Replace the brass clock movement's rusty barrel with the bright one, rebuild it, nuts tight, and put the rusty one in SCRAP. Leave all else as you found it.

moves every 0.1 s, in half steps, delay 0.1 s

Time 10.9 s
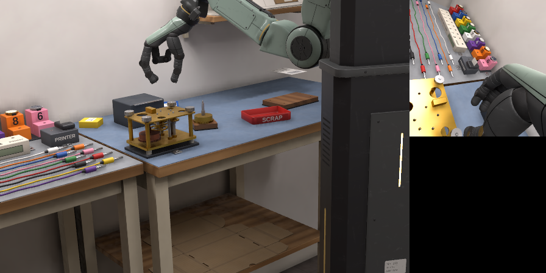C517 R465584672500600500402500520038t519528649i530585650m508585649r487548580e557559620

R492512457500540500500t500505499i500498500m500498500r500500499
R491512442502550501500t500501500i500499500m500499500r500499500
R489512441502552501500t500503500r500500499
R489514441500552500500t500498500r500500501
R488516443500552500500t500498500
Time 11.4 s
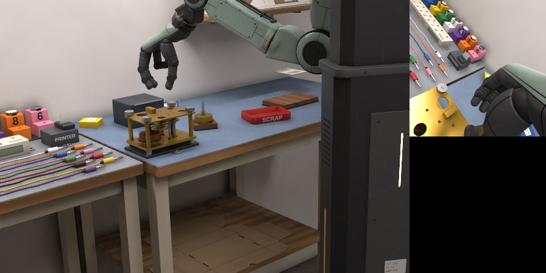C517 R463587660500600500415500553034t520530648i530584650m508584649r487548579e562561611

R488516443500552500500
R488514439500554500500
R486514438500556500500
R487516436498558499500
R488514439498556499500
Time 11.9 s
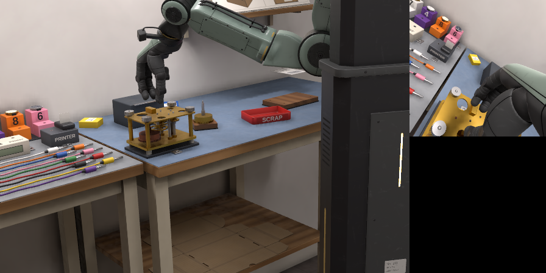C517 R460591644500600501453499588036t519529648i530584650m508584649r487548580e559561606

R489512453500544500500
R492508468498530499500
R497502485498514499500
hold
hold
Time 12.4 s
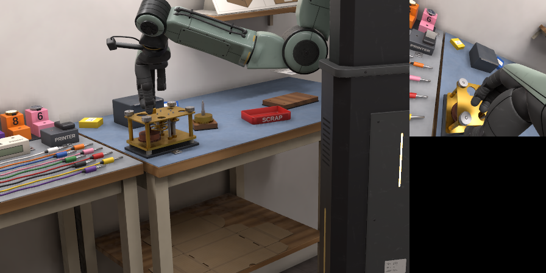C517 R457594633500600501486499599036t519529648i530584650m508584649r487548580e549558603

hold
R500516500
R498532499t500501500i500499500m500499500
R500530500t500502500r500500499
R500518500t501511498i500495499m500495499r500500497
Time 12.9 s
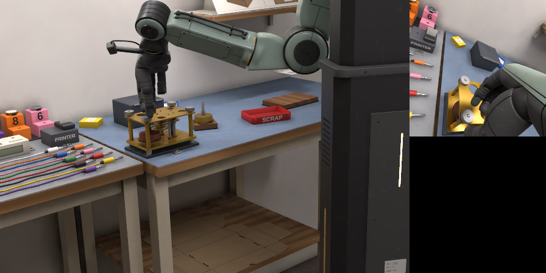C517 R457597633500600500486500599036t519529648i530584650m508584649r487548580e550559603

R500516500t500501500i500499500m500499500r500500499
R500514500t500507499i500497500m500497500r500500499
Rt499495501i500501501m500502501r500500502
R501504498
Rt500495501i501502500r500500501
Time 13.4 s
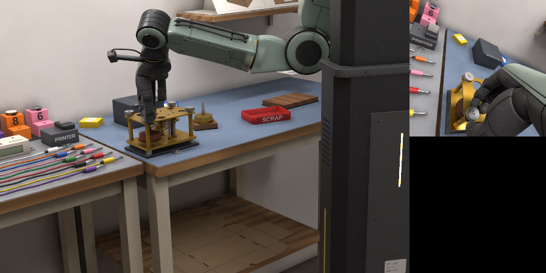C517 R457601633500600501486499599026t520535648i530580650m508580649r487548579e551559603

Ri501502500
R500504500498500499500t500501500i501499500m500499500
R500502500t500505500i500497500m500496500
R500498500
Rt500504500i500496500m500496500
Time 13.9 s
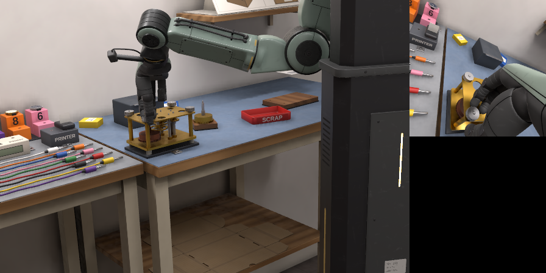C517 R457601633500600500486500599027t519533649i531580650m508579650r487548580e551559603

R500500500t500504500i500501500m500496500
Rm500496500
Rt500504500m500496500
Rt500504500m500496500
Rt500504500i500501500m500496500
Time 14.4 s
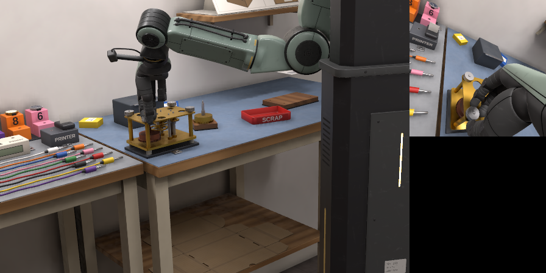C517 R457601633500600500486500599019t520539649i531581650m508573650r487548580e551559603

Rt500504500m500496500
Rt500504500m500498500
R500502500500494500500t500503499i500499500m500499499
R500502500500466500500t501511496i499494499m500495497r500500497
R501502503500438500500t502519493i499490498m500491496r500500496
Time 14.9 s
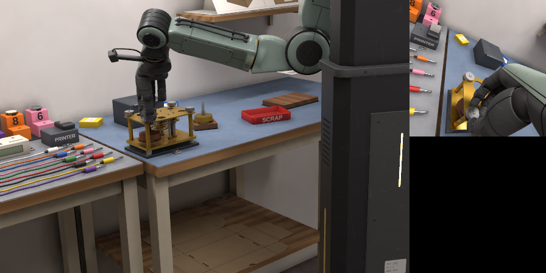C517 R457601632500600500481500598014t520543649i531581650m508570650r487548580e551559603

R501500503500426500500t502523491i499489497m500490495
R500500500499426502500r500500496
R498500499499430502500t503521492i498487497m500495498
R496500498500436500500r500500497
R497500496500440500500r500501497
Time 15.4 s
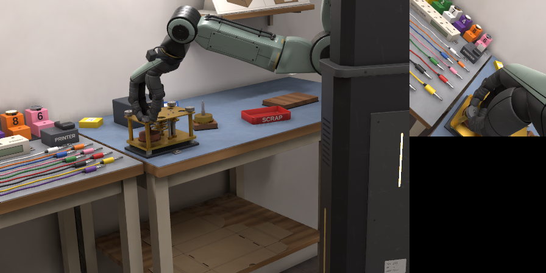C517 R458601634500600501424500566007t519546647i531580650m508564647r487548573e566562605

R498500495497440501500
R497502494497440501500t504521492i498485496r500501497
R498502492498440499500
R499502490498440499500r500501498
R499502490498446499500
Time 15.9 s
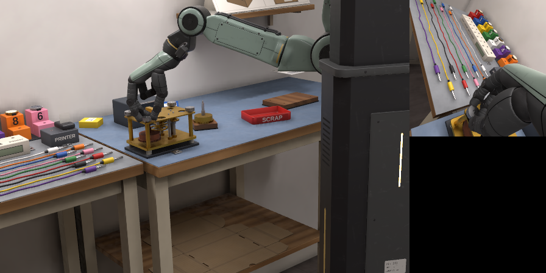C517 R457601635500600501401500515007t518546647i532580650m508565647r487550569e568562606

R500500488498468499500m500496499r500502498
hold
Rt506522491
hold
R503502486498498499500t504516494i498490497m500497499
Rt501505499i499497500m500499500
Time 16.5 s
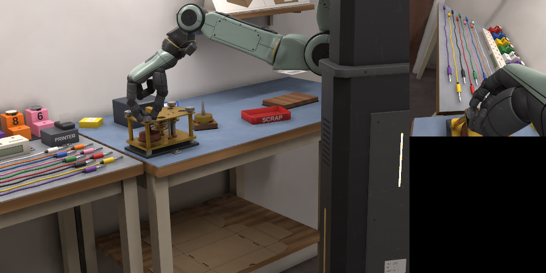C517 R457601635499600501400499495007t518546648i532579650m508564647r487552567e565562608

Rt500499500i500501500m500501500
hold
R503498486t500500499i500501500m500501500
R502486488t501500500i500501500m501502500
R502474488498506499500t500497500i500503500m501504500
R502478488499526497500t501490500i500506499m501512500r500498504
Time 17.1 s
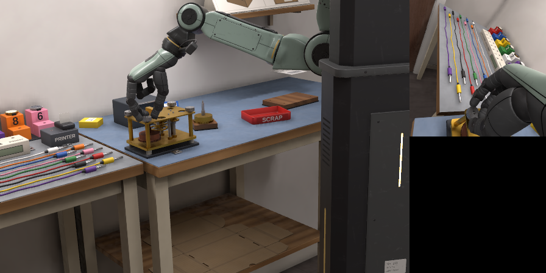C517 R457599635499600501400499495011t518544648i532582650m507567648r487552567e565562608

R501486489498546499500t501486501i500509500m501517500r500499506
R502494496500556500500t501488501i499507500m500514502r500499506
R500498500500560500500i499503500m500506501r500499507
R499502502500562500500t501497500m500501501r500499506
R500502500500562500500i500498500r500499505
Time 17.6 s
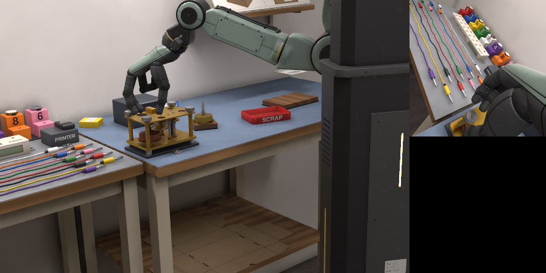C517 R457596633500600500407500536039t519529649i531591650m508585649r487550575e568562606

R499500497500562500500i500498500
R499498497500564500500t500499500i500497500
R498500499501568498500i500497500
R498502499501574498500i500497500
R498502499500572500500i500497500
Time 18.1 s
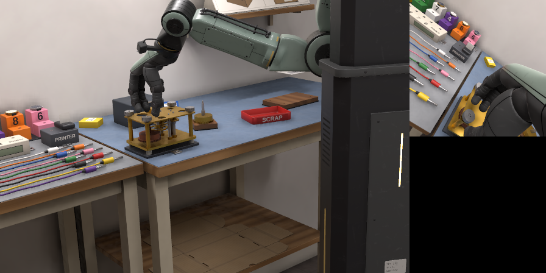C517 R457596633499600500445500584039t519528649i531587650m508585650r487549580e561561604

R498508499501554498500
R501514498499534497500t500502500m500497500
R501520498498516499500t500501500m500499500
R500522500t501507499i500497500m500496499r500500499
Rt500501500i500498500m500498500r500499500
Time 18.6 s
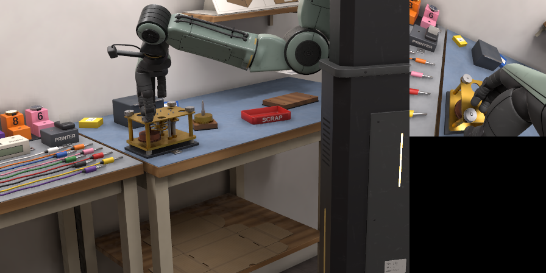C517 R457599633499600500486500599036t519529649i531584650m508583650r487549580e551559603

R500504500t500503500i500496500m500495500
Rt499502500i500496500m500496500r500500501
Rt500503500i500496500m500495500
Rt500503500i500495500m500495500
Rt500503500i500495500m500495500
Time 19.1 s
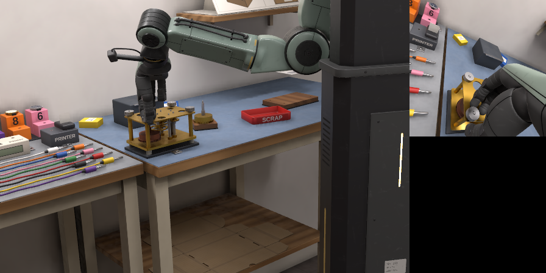C517 R457601633499600500486500599026t519533648i531580650m508577650r487548580e551559603

Rt500503500i500500499m500495500
Rt500503500i500501499m500495500
Rt500503500i500501500m500495500
Rt500503500i500501500m500501500
Rt500503500i500501500m500501500
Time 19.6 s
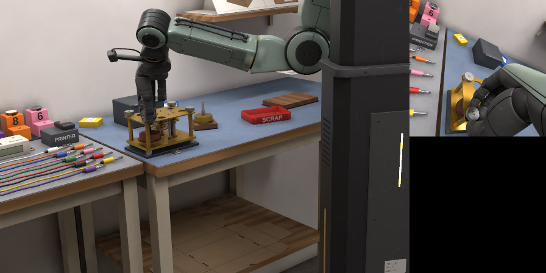C517 R457601633500600500486500599017t520539648i531580650m508570650r487548580e551559603

Rt500503500
R500500500t500503500
Rt499503500
R499500497t500499500
R495500488t501511497i499495499m500494498r500500498
R495502484500490500500t502521492i498489497m499489495r500500496
R498502487500460500500t503526489i498485496m499485493
R500502488498432499500t503522490i498483495m499485493r500500496
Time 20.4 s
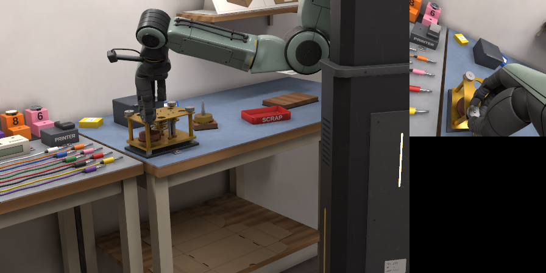C517 R457601632500600500483500599011t520547647i531582650m508571650r487549578e551559603

R501502489497424501500t503521491i498482495m500488494r500500497
R501502489497426501500i498480494m500492496r500500497
R501502489499430502500t503518492i498479494r500501497
R502502488499432502500i498478494r500501497
R502502488498436499500t503520491i498482495m500490495r500501497
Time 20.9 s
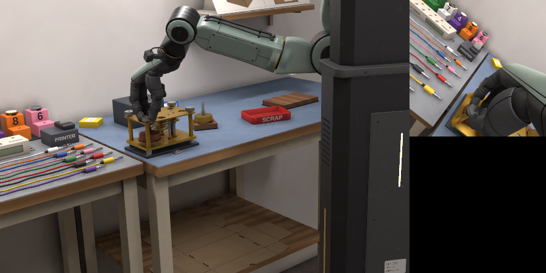C517 R458601633500600501428499569006t520550646i531584650m507566648r487549573e567562604

R505502487498438499500
R506502485498440499500r500501497
R506502485498440499500
R506502485496438498500
R504502484496444498500r500501499
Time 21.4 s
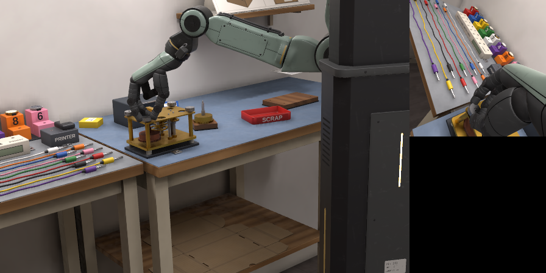C517 R459601634499600502402499521005t519551646i531585650m507566648r487551568e570562605

R499502486498466499500
R493500487
R494500485
R496500486498498499500
hold
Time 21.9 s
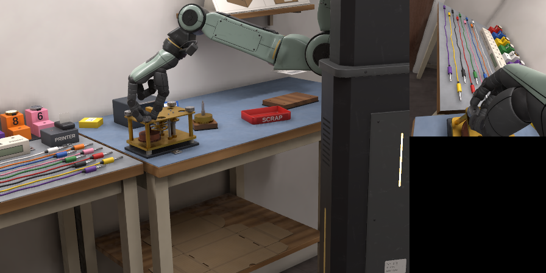C517 R458601635499600501400499496005t519548646i531582650m507564647r487552567e566562608

hold
Rt502515494i499490498m500496498
Rt501504499i500498500m500499500
Rt500499500i500501500m500501500
R501498487
R501486487i500501500m500501500
R501474487498502499500t500500499i500501500m500501500
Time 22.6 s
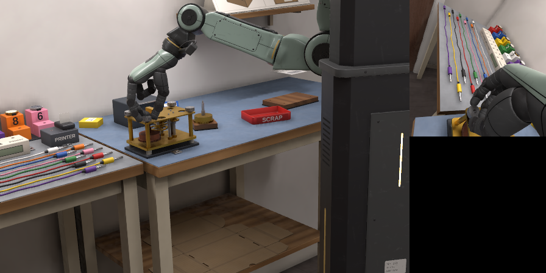C517 R458601635500600501400500496009t519545647i531583650m507565647r487552567e565562608

R500474488500522500500t500497500i500504500m501504500
R500482488499544502500t500488501i500507500m501513500r500498504
R501492494500556500500t501485502i500509500m501517501r500499506
R500498500500560500500t501487502i499506500m501513502r500499506
R499500502500560500500i499502500r500499507
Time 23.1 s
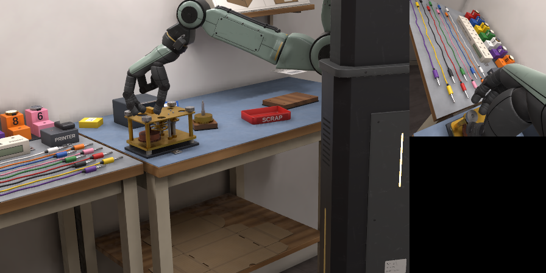C517 R458596633500600500405500530033t519533648i531592650m508581648r487550572e567562606

R499500502500560500500t500496500i500499500m500502501r500499506
R498500499500564500500t500498500i500498500r500499505
R499500497500566500500i500497500m500501500
R497500496501566498500i500497500
R498500499501572498500i500497500
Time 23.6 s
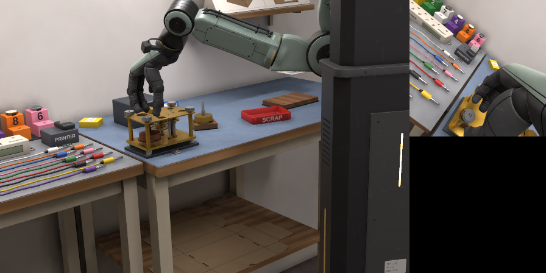C517 R458596633499600499439500579040t519528649i531590650m508584650r487549580e564561605

R498502499501572498500i500497500
R498506499501556498500i500497500
R498514499500538500500t500502500i500499500m500498500
R501522498500518500500t500503500i500496500m500497500
R503522499t500505500i500495500m500495500
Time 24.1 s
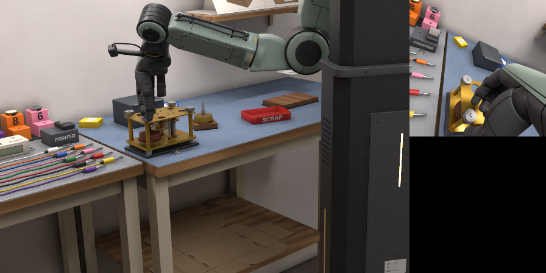C517 R457599633499600500486500599037t519529649i531586650m508584650r487549580e551559603

R500514500t500504500m500495500
Rt500504500i500495500m500495500
Rt500504500i500496500m500495500
Rt500504500i500495500m500495500
Rt500504500i500499500m500495500
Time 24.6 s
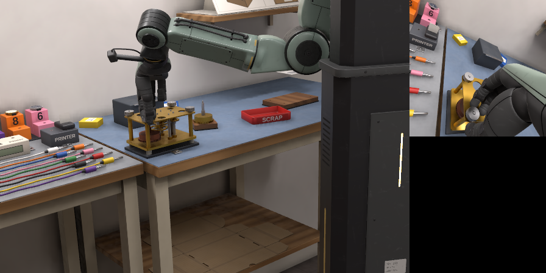C517 R457601633499600501486499599023t520535649i531580650m508576650r487549580e551559603

Rt500504500m500495500
Rt500504500m500495500
Rt500504500m500495500
Rt500504500m500501500
Rt500501500i500499500m500499500
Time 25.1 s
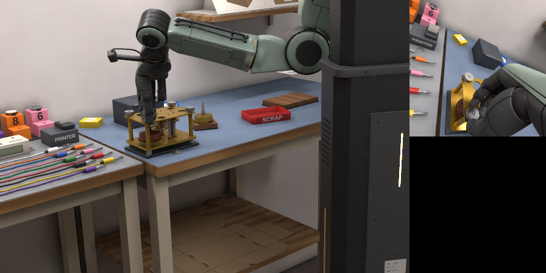C517 R457601633500600501486499599015t520541649i531579650m508570650r487549580e551559603

Rt501511496i499493498m500494497r500500498
Rt502522491i498487496m499488494r500500496
Rt503528488i498484495m499485492
R500500500m499488494r500500496
R498500499i498484495m500496499r500500497
R495500488498500499500i497483495m500499501r500500497
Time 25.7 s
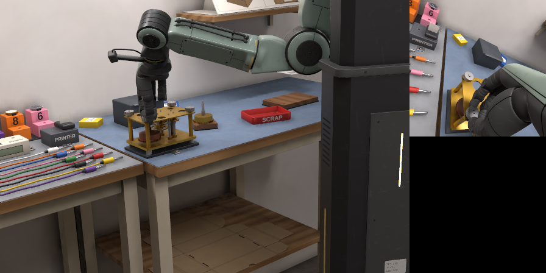C517 R457601632499600501486499599006t519545647i531578650m508560645r487549575e551559603

R494500481498492499500r500501497
R496502482498462499500i497482495m500496499r500501497
R500502484498432499500
R502502488497424501500t504520492i497478494m500494497r500501497
R502504488497426501500t503520492i497478494m499491495
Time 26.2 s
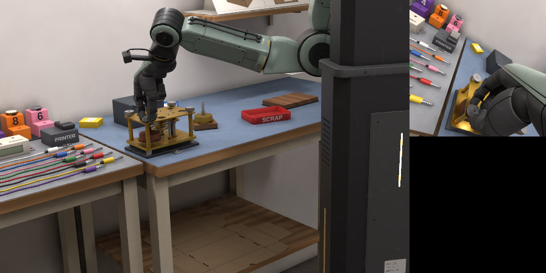C517 R458601632500600501455499589004t519551645i531584651m508564648r487550570e558560603

R502504488498428499500
R504504489498432499500r500501499
R504504489497436501500
R506506489497438501500
R507506488498440499500
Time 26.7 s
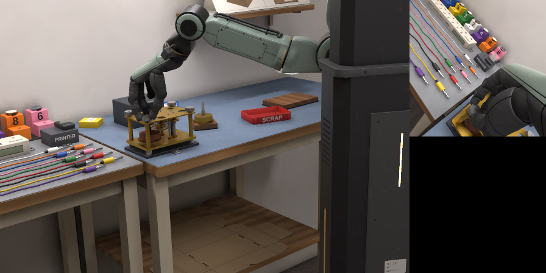C517 R459600633500600501411499547001t519553645i531585651m507560646r487551568e570562604

R508508489498440499500
R508508489496440498500
R507506492496444498500t506517492i498476493
R496506495498466499500t505517492
R487506502498488499500
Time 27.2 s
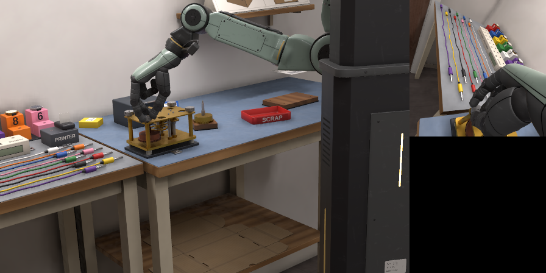C517 R459600633499600501400499497000t520555644i532580651m507556643r487551568e568562607

R487506502t501513495i497485496m501500501
Rt501508497i497491498m501503503
Rt500504499i498494499m501505504r500500501
Rt499500500i499496499m501508504r500499503
Rt498498501i499498499m501510505
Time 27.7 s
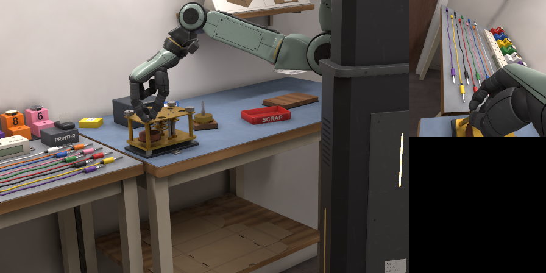C517 R459600632500600500400500495000t522553645i531574650m507553643r487551568e566562608

Rt498492502i499501500m501516506r500499504
Rt497482503i500507500m501522506r500499506
Rt497477502i500510500m501528507r500499507
R490500506t498482502i500510501m501529509r500499506
R488486505i499508501m501533511r500499504
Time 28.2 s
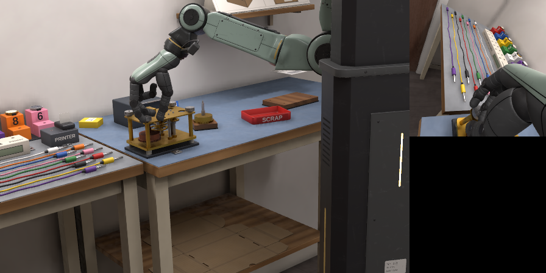C517 R459601633500600500400500495017t520533648i532582650m507556640r487549577e566562608

R485472503502506501500t500497500m501536511
R480470498501526503500m501541511
R477470496502546505500i498498499m501546509
R474472497503556506500i497496499m502549508
R472474501502560508500i496493499m502549507
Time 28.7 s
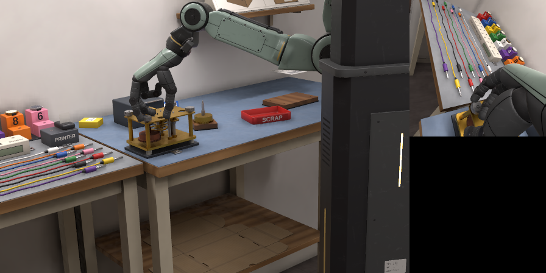C517 R461599632504600499402504519033t520528648i534592651m507568644r487548580e568562606

R468474505502562508500i495490498m502547506
R476486503502562505500i496490498m503532502
R496502500502564501500i500498500m501484500
R503498499502566501500i502501501m500473499
R504496500502568501500i502502501m499475498
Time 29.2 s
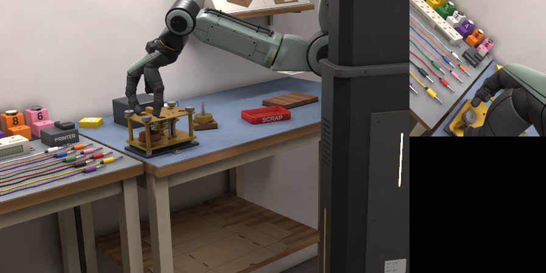C517 R457597633500600500430501572046t519527648i529583649m509603652r487548580e565562605

R500500500500572500500
R496504498501570498500
R496508498501554498500
R500514500501536498500i500498500m500498500
R503520499500518500500i500499500m500499500
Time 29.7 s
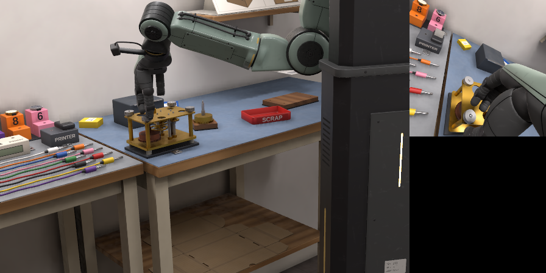C517 R457598633499600500482500598038t519528648i531584650m508585650r487548580e552559603

R503520499500504500500t501506499i500496499m500497499r500500499
R500512500t500501500i500498500m500498500r499500500
Rt500503500i500496500m500496500r499500500
Rt500502501m500496501r500500501
Rt500503500i500496500m500495500r501500500
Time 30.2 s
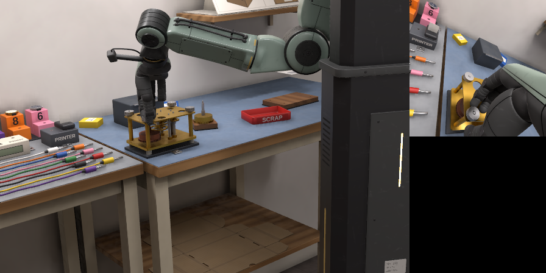C517 R457601633500600500486500599031t520531648i531580650m508581650r486548580e550559603

Rt500504500i500496500m500495500
Rt500504500i500501500m500495500
Rt500504500i500501500m500495500
R501502498t500504500m500495500
Rt499504500m500495500
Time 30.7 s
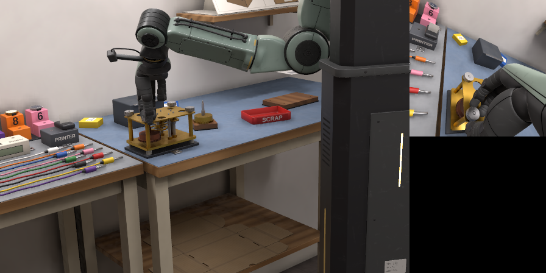C517 R457601633500600500486500599021t520536649i531579650m508573650r487548580e550559603

R500502500500498500500t499504500m500495500
Rt500504500m500495500
Rt500504500m500494500
Rt500504500m500494500
R501502498t500501500i500499500m500496499
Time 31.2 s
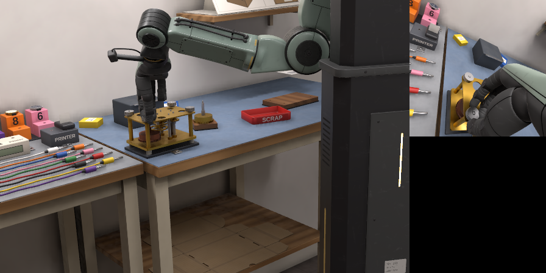C517 R457601633500600501485499599013t519541649i531580650m508567651r487548580e551559603

R498502495t501512496i499493498m499494496r500500498
R495504484t502523491i498488496m499489493r500500496
R496502475500492500500t503528488i498484495m499486492
R499502477498460499500t504524490r500500496
R501502482496432500500t503520491i497479494r500500497
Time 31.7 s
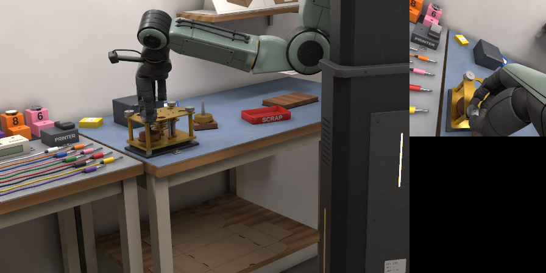C517 R458601631500600501480499598004t520550646i531583650m508563648r487548576e551559603

R502502488497424501500t503520491i497480495m499492496r500500497
R504504489497424501500r500500497
R504504489498428499500r500501497
R507504488498434499500i498477494r500501497
R507504488497436501500
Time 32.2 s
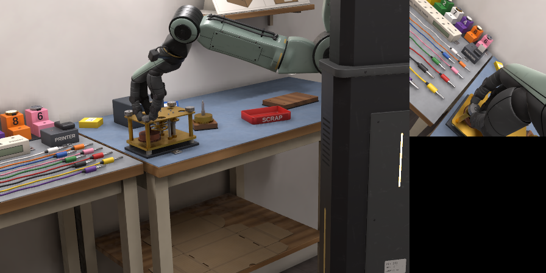C517 R459600632500600501424499565001t520553645i531586651m506559646r487549571e567562604

R508506489497438501500r499501498
R508506489498440499500
R508506489498440499500r500502498
R508506489496440498500
R508506490496446498500r500501499
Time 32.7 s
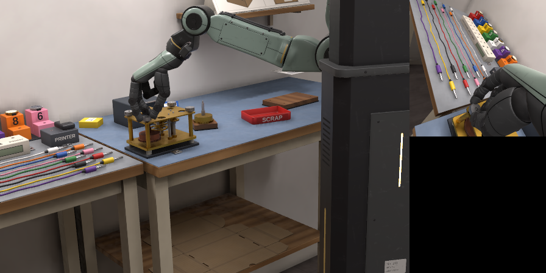C517 R459600634499600501401499515000t520554645i532586651m506559646r486551568e571562605

R496506491498466499500
R489506492
R489506492t503519492
Rm500496498
Rt504521491i497482495
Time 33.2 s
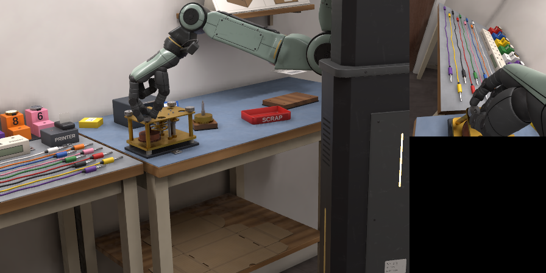C517 R458600634499600501400499496000t519550646i532582651m507556645r486552567e566562608

R494508490498498499500
Rt503516494i498488497m500497499
Rt501505498i500496499m500499499
R495508493498498499500t500499500i501500500m500501500
Ri500501500
R496504491i500501500m500502501
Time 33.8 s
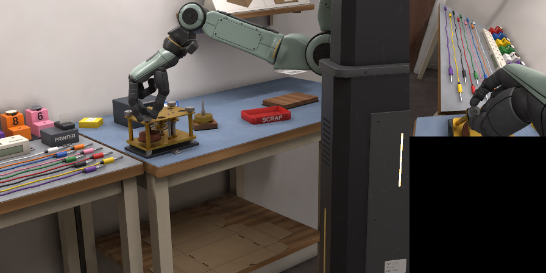C517 R458600634500600500400500495002t519548646i532583651m506555645r486552567e565562608

R498490492500500500500t500500499i500501500m500503501
R497478494500506500500t500498500i500503500m500506501
R495478493499526502500t499491501i499506499m500516502r500498504
R497486496500546500500t499485502i499507499m501518502r500497507
R503494499500556500500t500484502i499506499m501521503r500498509
